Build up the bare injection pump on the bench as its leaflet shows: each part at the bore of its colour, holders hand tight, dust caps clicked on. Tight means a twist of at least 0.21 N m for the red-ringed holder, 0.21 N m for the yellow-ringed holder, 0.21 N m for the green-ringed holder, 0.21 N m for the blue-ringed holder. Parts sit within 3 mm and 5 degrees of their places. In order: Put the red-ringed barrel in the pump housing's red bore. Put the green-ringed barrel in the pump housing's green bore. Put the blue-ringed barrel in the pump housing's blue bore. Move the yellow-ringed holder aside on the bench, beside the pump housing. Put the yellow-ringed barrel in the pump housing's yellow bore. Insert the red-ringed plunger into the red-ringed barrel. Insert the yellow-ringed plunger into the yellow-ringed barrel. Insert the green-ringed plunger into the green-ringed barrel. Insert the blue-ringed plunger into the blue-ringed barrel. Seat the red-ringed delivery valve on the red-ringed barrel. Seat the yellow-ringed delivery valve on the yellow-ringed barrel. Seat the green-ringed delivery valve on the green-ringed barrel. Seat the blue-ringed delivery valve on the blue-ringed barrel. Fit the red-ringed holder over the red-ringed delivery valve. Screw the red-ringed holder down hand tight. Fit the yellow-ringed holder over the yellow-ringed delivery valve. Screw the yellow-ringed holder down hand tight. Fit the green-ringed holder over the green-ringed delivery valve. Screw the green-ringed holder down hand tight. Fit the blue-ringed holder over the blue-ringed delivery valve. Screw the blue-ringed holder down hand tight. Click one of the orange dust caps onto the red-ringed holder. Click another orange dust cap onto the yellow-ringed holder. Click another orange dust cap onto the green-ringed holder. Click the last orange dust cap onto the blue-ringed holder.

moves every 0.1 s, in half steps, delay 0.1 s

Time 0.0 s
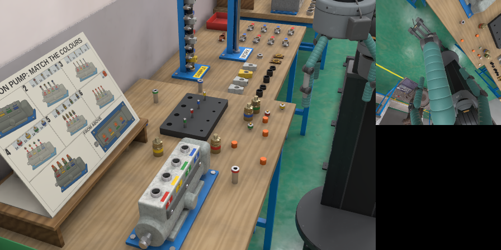C534 R567609433500600500408500538128e605532479

hold
B501500498
B502500493
B504500486
B507500479
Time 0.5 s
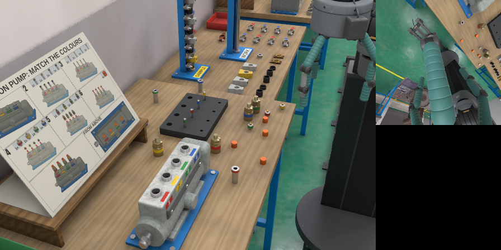C534 R566609434500600500408500539128e604532479

B510500472
B512501465
B514501459
B516501453
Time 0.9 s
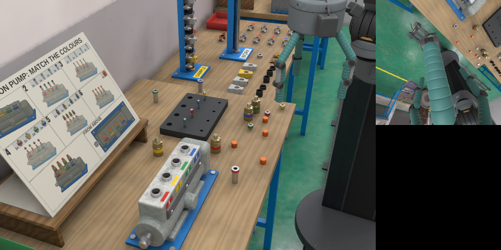C534 R553609439500600500413500549128e595532480

B519503447
B522504442
B524505437
B526507432
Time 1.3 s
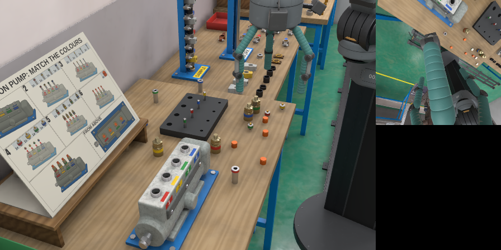C534 R534609449500600500423500563128e583532482

B528508428
B529511425
B530514422
B531515419
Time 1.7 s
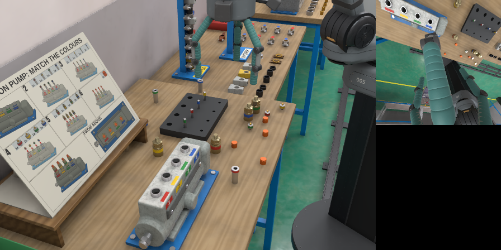C534 R515609465500600500439500579128e570532486

B531518417
B530521416
B530523415
B529524416
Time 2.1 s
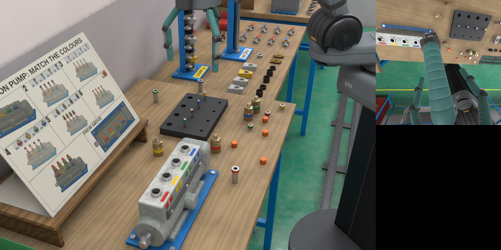C534 R501609484500600500461500592128e560532491

B526526417
B524528417
B522528419
B519528421
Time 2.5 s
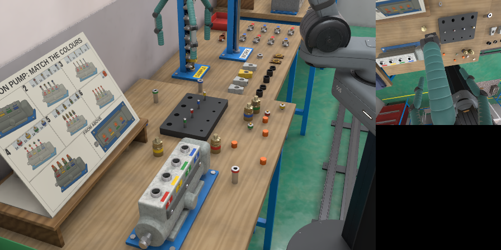C534 R495609504500600500485500599128e554532496

B516527423
B514526427
B511525432
B509524436
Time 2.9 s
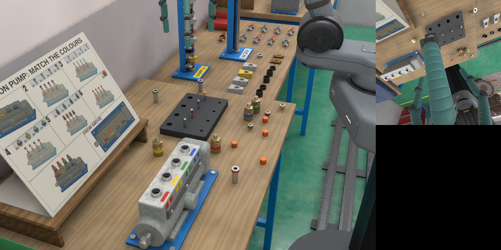C534 R498609522500600500507500600128e554532501

B507522440
B505519446
B504517451
B503515458
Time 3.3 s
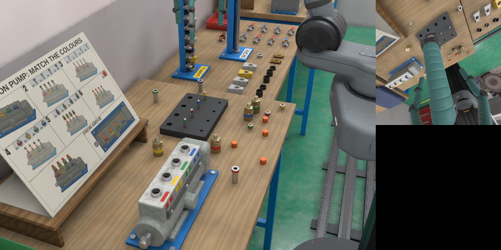C534 R504609533500600500522500598128e556532504

B502512464
B501510471
B500507478
B500505484
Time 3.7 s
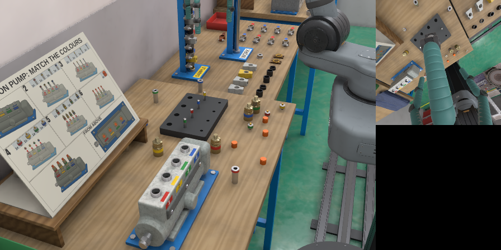C534 R511609541500600500532500595128e559532507

B501503491
hold
hold
hold
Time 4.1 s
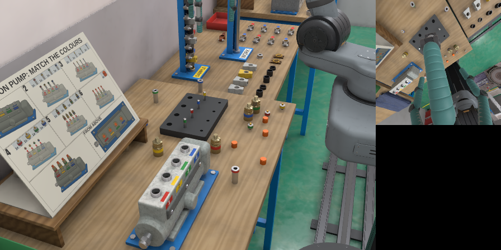C534 R511609542500600500534500594128e559532507

hold
hold
R504502478500498500460
R510504453500496500460
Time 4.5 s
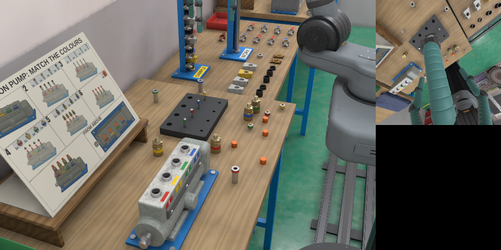C534 R511609542500600500534500594128e559532507

R515512427500490500460
R519522411500484500460
R519532405500480500460
R518536407498480499460
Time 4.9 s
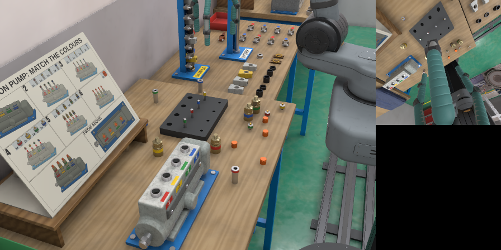C534 R514613525500600501525499597101e565529498

R518542409499480497460
R519546411498480499460
R519548411498480499460
R517550415498480499463
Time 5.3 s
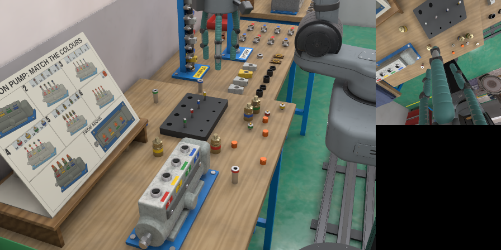C534 R518622505500600500510500600065e570527489

R517556417498480499500
R516560419498480499500
R517564423500480500500
R515564427500480500500
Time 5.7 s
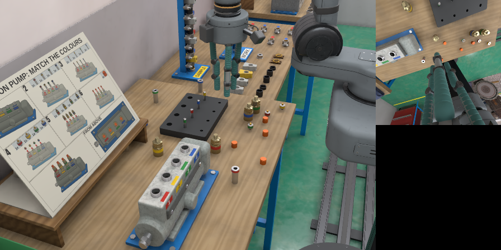C534 R521635487500600500495500600033e570527482

R513558439498482499500
R508552452497486501500e461504490
R508550458497486501500e458508504
R510558455497484501500e446518502
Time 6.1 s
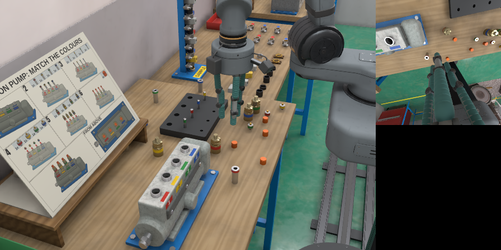C534 R523648474500600501482499598033e561527477

R512568449498484499500e436528484
R510568453498484499500e437534467
R508562460497486501500e451534466
R504548470e465532473
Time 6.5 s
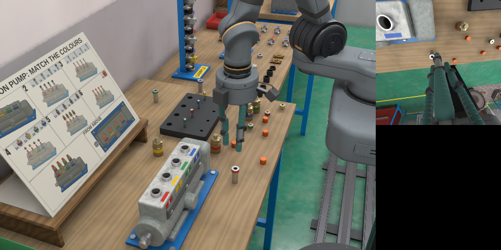C534 R525664463501600501469499595033e545535471

R503536480497498501500e477526481
R501520490e493514495
Re499506502
hold
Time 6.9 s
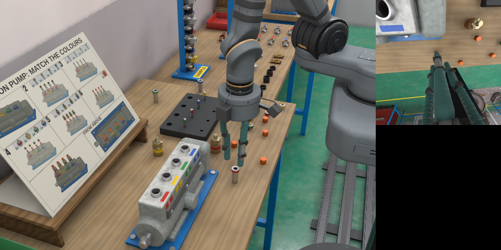C534 R526669460500600501468500595033e542538468

hold
R499518497
R496536494e479530488
R496540494e484536492
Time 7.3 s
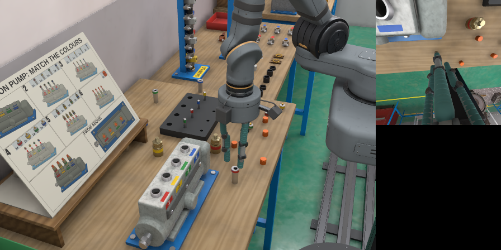C534 R525673460500600500468500595033e540542467

R498532499e489528496
R502520501e497520501
R500510500
R500502500
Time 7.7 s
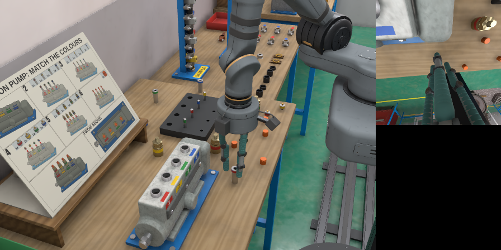C534 R525678460500600500468500595033e538546467

hold
hold
R500500500500500500482
hold
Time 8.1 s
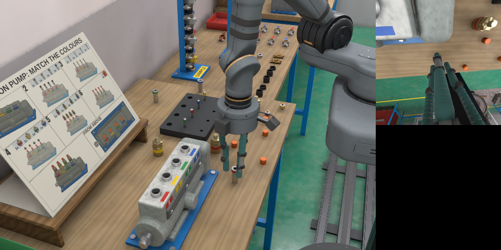C534 R525678460500600500468500595033e538546467

hold
hold
hold
hold
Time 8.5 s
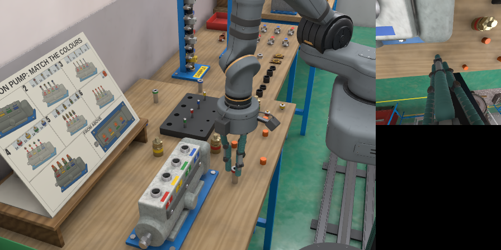C534 R525678460500600500468500595020e538546467

hold
hold
R497472497e526480516
R493442491e543464524
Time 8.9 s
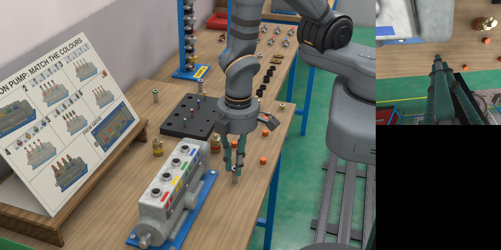C534 R525677460500600500468500595020e538546467

R478424477e545456522
R463418461e533462509
R452420451
R445424446
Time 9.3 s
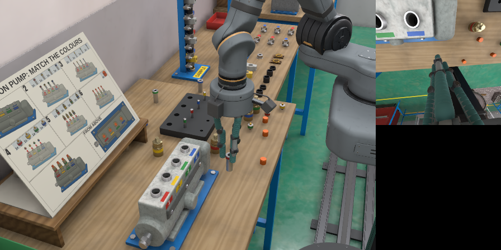C534 R519661454500600500468500595020e547538471

R443428444
R440430441
R437436437
R435438437
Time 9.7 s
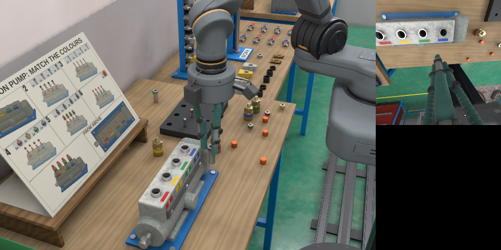C534 R505643441501600500468500595020e546535466

R434442436
R434444434
R432448434
R434454434499498502500
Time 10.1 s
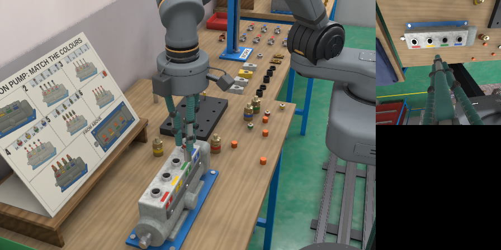C534 R491631427501600500468500595020e538538457

R440466441
R448476448
R461488461
R471498473
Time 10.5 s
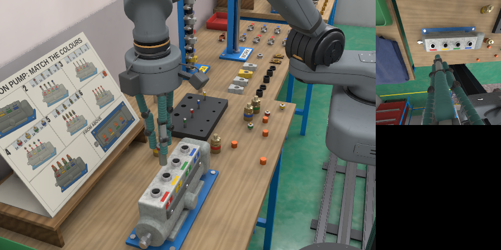C534 R481626418501600500468500595020e531543449

R486502486
R495500496
hold
hold
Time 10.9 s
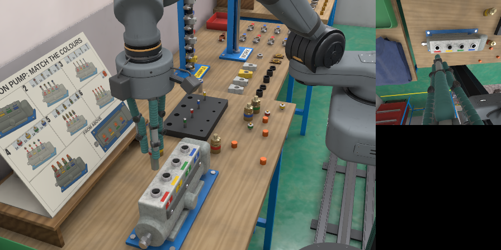C534 R478626415500600500468500595020e529545445

R499516502
R497534503
R496542505
R495542507
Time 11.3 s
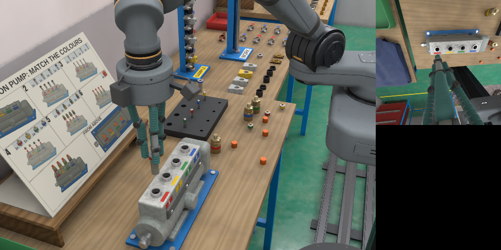C534 R477631416500600500468500595020e528546445

R496542505
R497540503
R499536502
R500528500
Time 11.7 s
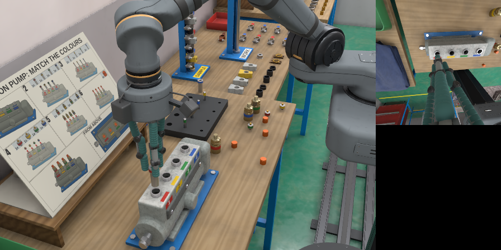C534 R477640417500600500468500595020e526549445

R500522500
R500520500
R500526500
R500532500
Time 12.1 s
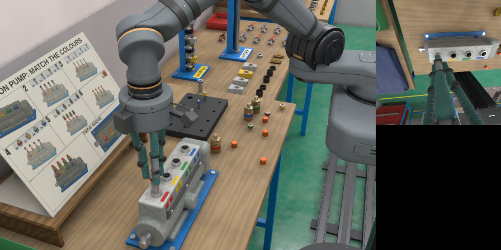C534 R477646417500600500468500595020e524551445

R500534500
R500530500
R500522500
R500516500
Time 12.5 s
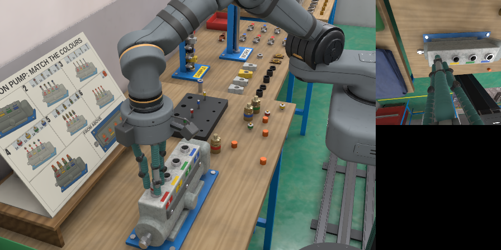C534 R477653417500600500468500595020e523554444

hold
hold
R500502500500500500514
R500502500500500500511
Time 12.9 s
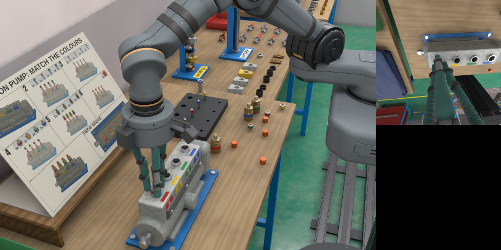C534 R477653417500600500468500595020e523554444

hold
hold
hold
hold
R500478506
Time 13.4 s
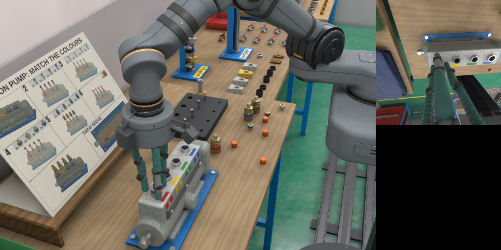C534 R477654417500600500467500595031e523554444

R500456519500500500503
R497456552
R493472585501500503500
R491488603
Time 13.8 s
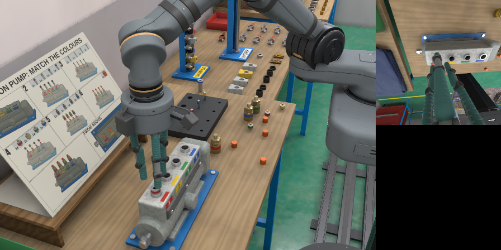C534 R476646424499600500468500595034e526549452

R494496608501500503500
R492502607501500503500
R492506607501500504500
R491510609
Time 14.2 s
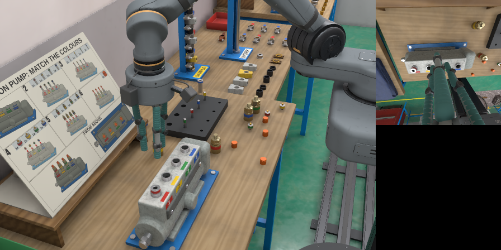C534 R475645445497600500467499595034e527546463

R493512610501500503500
R492514607503500503500e507506564
R492516607502500505500
R492516607
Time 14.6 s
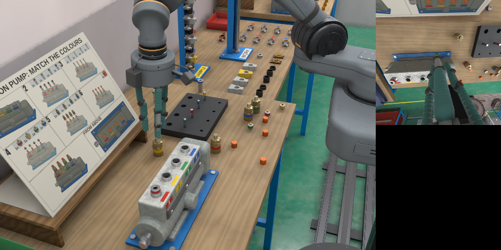C534 R474648468495600501467497595034e529545477

R491516609501502503500
R492518607501502504500
R492518607501500504500
R494516608501500504500
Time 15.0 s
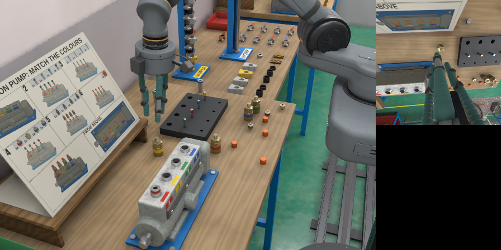C534 R473652492492600501468496595034e530547491

R490518607502500505500
R490520607
R492520607501500503500
R492520607501500504500
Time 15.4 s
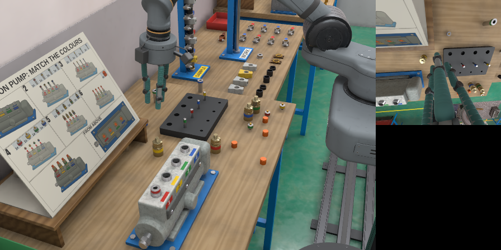C534 R471656515489599502468495595034e529552504

R491520609502500505500
R490520607502500505500
R490520607502500505500
R490520605502500505500
